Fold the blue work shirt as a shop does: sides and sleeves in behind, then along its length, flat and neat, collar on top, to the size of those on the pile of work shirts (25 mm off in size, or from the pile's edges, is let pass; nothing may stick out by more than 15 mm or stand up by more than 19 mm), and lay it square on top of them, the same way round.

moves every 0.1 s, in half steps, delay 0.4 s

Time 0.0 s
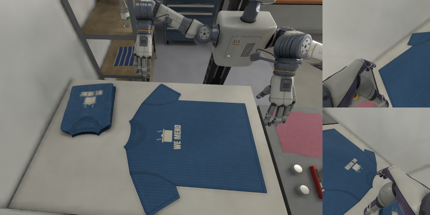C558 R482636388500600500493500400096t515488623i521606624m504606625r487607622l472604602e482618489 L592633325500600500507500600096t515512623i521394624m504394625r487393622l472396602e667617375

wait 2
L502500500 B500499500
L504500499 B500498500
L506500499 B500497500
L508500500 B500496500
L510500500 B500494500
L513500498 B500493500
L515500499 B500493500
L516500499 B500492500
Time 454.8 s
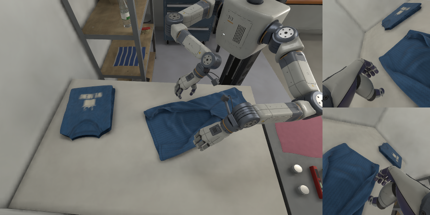C558 R525676375500600501403500474047t515516624i521578626m504578625r487578622l472580609e513626456 L542676312500600500596500527046t515484625i521422625m504423625r488422622l472420609e647643335

B528475508
B522481506
B515487504
B508492502
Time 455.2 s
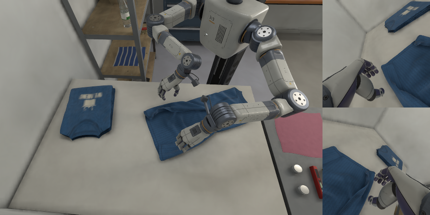C558 R505676374500600501404501470047t515516624i521578626m504578625r487578622l472580609e489626453 L524676311500600500595500530046t515484625i521422625m504423625r488422622l472420609e627643338

hold
hold
hold
hold
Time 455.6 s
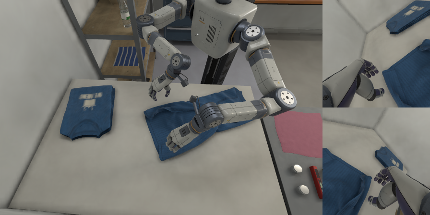C558 R495676373501600501405501469047t515516624i521578626m504578625r487578622l472580609e476626452 L515676311500600500595500532046t515484625i521422625m504423625r488422622l472420609e617643339

hold
hold
hold
hold
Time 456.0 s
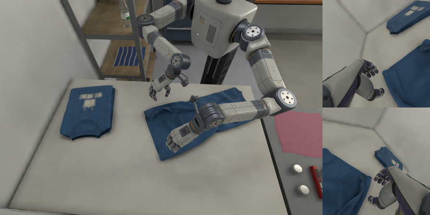C558 R495676373500600501405500469047t515516624i521578626m504578625r487578622l472580609e475626452 L515676311500600500595500532046t515484625i521422625m504423625r488422622l472420609e616643340

R500502500500494500500t500503500i500498500m500499500r500498500l500498500 L498502500500506500500t500493500i500510500m500510500r500505500l500510500
R498506500500486500500t501510499i500494499m500497499 L496504501498512502500
R496508499500484500500t500504500i500497500m500499500l500498500 L496506501498514502500t500494500i500505500m500505500r500505500l501504500
R496506499500482500500t500511498i500494499m500496499 L496506499498514502500t500499500i500501500r500506500l501502500
R496506497500482500500t499496501i500502501m500499501 L496506499498514502500t500493498i500504499m500501499
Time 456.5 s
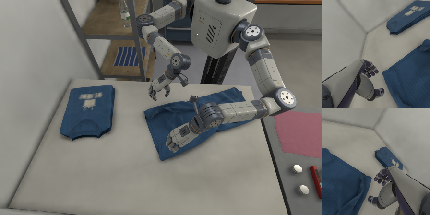C558 R495676373500600501405500469047t515516624i521578626m504578625r487578622l472580609e475626452 L515676311500600500595500532046t515484625i521422625m504423625r488422622l472420609e616643340

R496508497500480500500i500502500 L496508501496516501500t500497500i500502500m500502500
R496508499500480500500i500503500 L496508501496518501500t500494499i500503499
R496508499500478500500t500498500 L496508501498518502500t500502501i500499501m500499501
R496510497498476500500 L494508501498520502500t500502500i500499500m500500501
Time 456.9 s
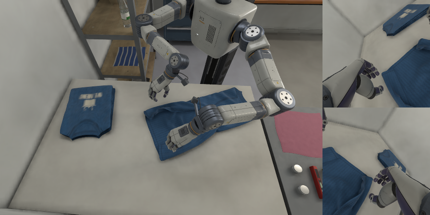C558 R494677373500600501409500458036t515523623i521573625m504575625r487576622l472578609e473626454 L514677311499600498597502522031t515477625i521430625m504431625r488428622l473428610e615644340

R496512497498474500500 L494508501496522501500
R494512499500472500500 L494510501496524501500m500501500
R494510499500470500500e483498523 L492510500496526501500
R495512497500468498500 L491510502496526501500
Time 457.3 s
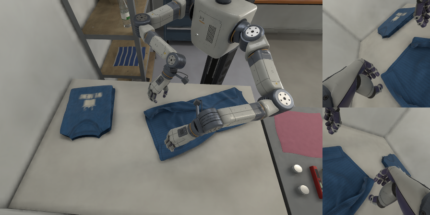C558 R493679372500600501417500445041t515519624i521575625m504575626r487576622l472578609e471627457 L513679311497600496599503510024t515472624i521433625m504432625r488431622l473430610e614645340

R495512497500466498500 L491512502496528501500
R495512497498464500500 L492512500495530503500
R495514497498464500500 L492512500495530503500
R493514496500464500500 L493512503494528501500
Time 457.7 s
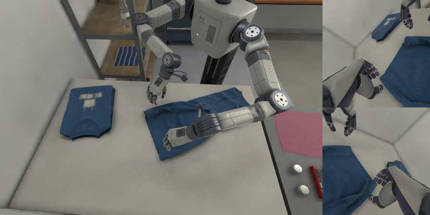C558 R492682372500600501430500429041t515519624i521575625m504575626r487576622l472578609e467628462 L511681311496600494600504492027t515475624i521432625m504432626r488431622l473430610e612646340

R493514496500464500500 L492512500494530501500
R495514497498464500500e490504518 L492512500495530503500e475500501
R494514499498466500500 L492512500495530503500e477498502
R494512499500466500500 L492512500494530501500
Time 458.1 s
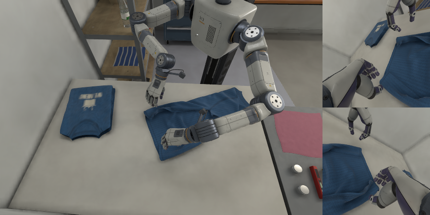C558 R491684371500600500451500413041t515519624i521575625m504575626r487576622l472578609e464630467 L509683312492599492595505470027t515475624i521432625m504432626r488431622l473430610e608648340

R495514497500466498500 L492512500494528501500
R493512496500468498500 L492512500496526501500
R493512496500470500500 L494512501496526501500
R496510497498470500500 L494510501496524501500
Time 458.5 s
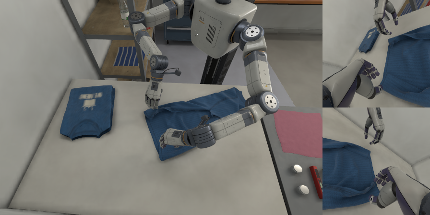C558 R490687370500600500476500403041t515519624i521575625m504575626r487576622l472578609e462631470 L508686312488599489586505449027t515475624i521432625m504432626r488431622l473430610e603649341

R496510499498472500500 L494508501496522501500
R496510499500474500500 L494508501498520502500
R496510497500476500500 L494508501498520502500
R496510497500478500500 L496508501496518501500
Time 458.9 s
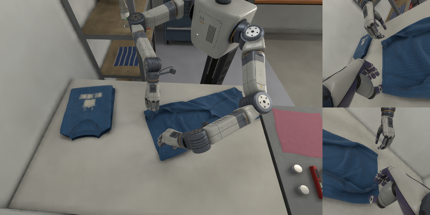C558 R489690370500600500503500400041t515519624i521575625m504575626r487576622l472578609e461635472 L506689312485598488572503431027t515475624i521432625m504432626r488431622l473430610e595649341

R496508499500480500500 L496506501496516501500
R498506500500482500500e503504496 L496506499498516502500
R498506498500484500500 L496504499498516502500
R496506497500484500500 L496506501498514500500
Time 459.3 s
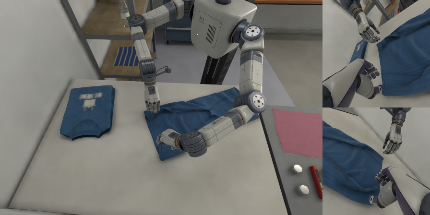C558 R488693369500600500523500403041t515519624i521575625m504575626r487576622l472578609e462638472 L504690312481598488560502420027t515475624i521432625m504432626r488431622l473430610e590649342

R496506499500484500500 L496506501498512500500
L498504500
hold
hold
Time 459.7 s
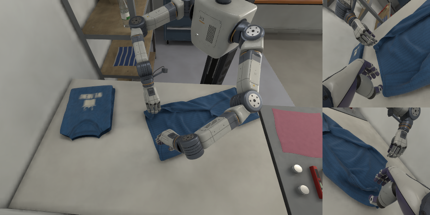C558 R487694369500600500535500406041t515519624i521575625m504575626r487576622l472578609e463639471 L503691312479597489551501414027t515475624i521432625m504432626r488431622l473430610e586648343

hold
hold
R501506496
R500512492
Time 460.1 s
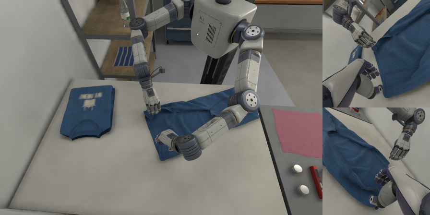C558 R487695369500600500540500409041t515519624i521575625m504575626r487576622l472578609e463640471 L503692312479597489547500412027t515475624i521432625m504432626r488431622l473430610e584648343

R500520488500498500500
R501524486
R500530490
R501534494
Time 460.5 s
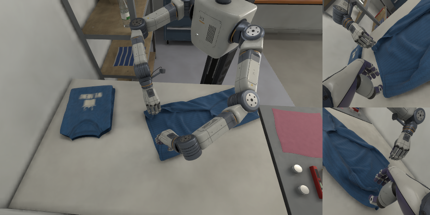C558 R487695368500600500540500408041t515519624i521575625m504575626r487576622l472578609e463640470 L503692312479597489547500412027t515475624i521432625m504432626r488431622l473430610e585648343

R501532496
R500528498
R498522500
R498518500
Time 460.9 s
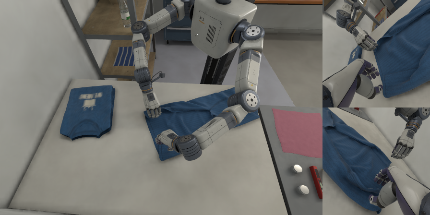C558 R487702366500600500541500409041t515519624i521575625m504575626r487576622l472578609e466645467 L503692312479597489547500412027t515475624i521432625m504432626r488431622l473430610e585648343

hold
hold
R500500500
hold
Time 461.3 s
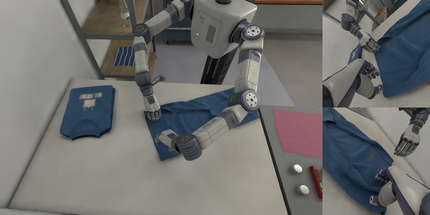C558 R487707366500600500541500409041t515519624i521575625m504575626r487576622l472578609e467647467 L503692312479597489547500412027t515475624i521432625m504432626r488431622l473430610e585648343

Rt500505500i500496500m500494499r500494500l500495500
hold
Ri500496500m500495500r500494500l500495500
Rt500504500i500496500m500496500r500494500l500495500
Rt500504500i500496500m500496500r500494500l500495500
Rt500504500i500496500m500495500r500494500l500495500
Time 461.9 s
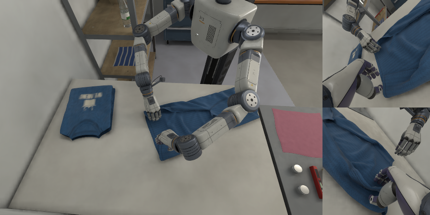C558 R487708366500600500541500409039t515520624i521574625m504573626r487574622l472576609e467648467 L503692312479597489547500412027t515475624i521432625m504432626r488431622l473430610e585648343

Rt500504500i500496500m500495500r500494500l500495500
Rt500504500i500496500m500495500r500494500l500495500
Rt500504500i500496500m500495500r500494500l501495500
Rt500504500i500496500m500495500r500494500l501495500
